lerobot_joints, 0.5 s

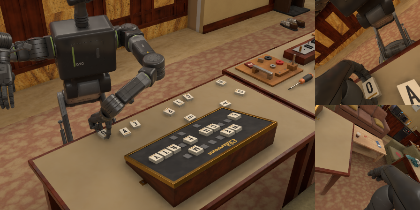R joints 124 88 -82 132 -95 93 -130, 367 -360 216, -1 0 -100, 99 -15 -1, 96, tips 15 -12 123, 21 106 124, 4 106 125, -13 107 122, -28 104 102. L joints 94 5 -94 61 126 -93 -103, 459 -33 16, 0 -1 -100, 93 37 0, 41, tips 15 -17 124, 24 -73 126, 6 -73 125, -10 -40 63, -21 -39 57. Torso joints 207. Base. Camera 1721 -274 996, -78 30 -55, 36 93 0
{"right_j1.pos": 124.5, "right_j2.pos": 88.4, "right_j3.pos": -81.5, "right_j4.pos": 131.7, "right_j5.pos": -94.6, "right_j6.pos": 93.0, "right_j7.pos": -130.1, "right_grip.pos": 100, "right_thumb_x.pos": 14.9, "right_thumb_y.pos": -12.0, "right_thumb_z.pos": 123.1, "right_index_x.pos": 21.1, "right_index_y.pos": 105.6, "right_index_z.pos": 124.2, "right_middle_x.pos": 3.9, "right_middle_y.pos": 106.3, "right_middle_z.pos": 125.3, "right_ring_x.pos": -12.5, "right_ring_y.pos": 106.7, "right_ring_z.pos": 121.6, "right_little_x.pos": -28.1, "right_little_y.pos": 104.4, "right_little_z.pos": 102.2, "left_j1.pos": 94.3, "left_j2.pos": 5.4, "left_j3.pos": -94.1, "left_j4.pos": 61.2, "left_j5.pos": 125.6, "left_j6.pos": -92.6, "left_j7.pos": -103.3, "left_grip.pos": 42, "left_thumb_x.pos": 15.2, "left_thumb_y.pos": -17.1, "left_thumb_z.pos": 124.3, "left_index_x.pos": 23.6, "left_index_y.pos": -72.9, "left_index_z.pos": 125.6, "left_middle_x.pos": 6.1, "left_middle_y.pos": -72.8, "left_middle_z.pos": 125.2, "left_ring_x.pos": -9.7, "left_ring_y.pos": -39.8, "left_ring_z.pos": 63.2, "left_little_x.pos": -21.3, "left_little_y.pos": -39.3, "left_little_z.pos": 56.5, "t1.pos": 206.6, "forward.pos": 0.0, "left.pos": 0.0, "turn_left.pos": 0.0}

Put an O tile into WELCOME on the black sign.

{"right_j1.pos": 124.6, "right_j2.pos": 88.2, "right_j3.pos": -81.4, "right_j4.pos": 131.7, "right_j5.pos": -94.4, "right_j6.pos": 93.3, "right_j7.pos": -130.0, "right_grip.pos": 100, "right_thumb_x.pos": 14.9, "right_thumb_y.pos": -12.0, "right_thumb_z.pos": 123.1, "right_index_x.pos": 21.1, "right_index_y.pos": 105.6, "right_index_z.pos": 124.2, "right_middle_x.pos": 3.9, "right_middle_y.pos": 106.3, "right_middle_z.pos": 125.3, "right_ring_x.pos": -12.6, "right_ring_y.pos": 106.7, "right_ring_z.pos": 121.6, "right_little_x.pos": -28.2, "right_little_y.pos": 104.3, "right_little_z.pos": 102.2, "left_j1.pos": 98.4, "left_j2.pos": 13.1, "left_j3.pos": -93.1, "left_j4.pos": 66.1, "left_j5.pos": 127.9, "left_j6.pos": -86.8, "left_j7.pos": -90.9, "left_grip.pos": 26, "left_thumb_x.pos": 17.2, "left_thumb_y.pos": -41.0, "left_thumb_z.pos": 118.3, "left_index_x.pos": 22.5, "left_index_y.pos": -60.9, "left_index_z.pos": 122.6, "left_middle_x.pos": 6.0, "left_middle_y.pos": -59.8, "left_middle_z.pos": 121.2, "left_ring_x.pos": -9.7, "left_ring_y.pos": -39.8, "left_ring_z.pos": 58.8, "left_little_x.pos": -20.8, "left_little_y.pos": -39.6, "left_little_z.pos": 52.7, "t1.pos": 205.7, "forward.pos": 0.1, "left.pos": 0.0, "turn_left.pos": 0.0}
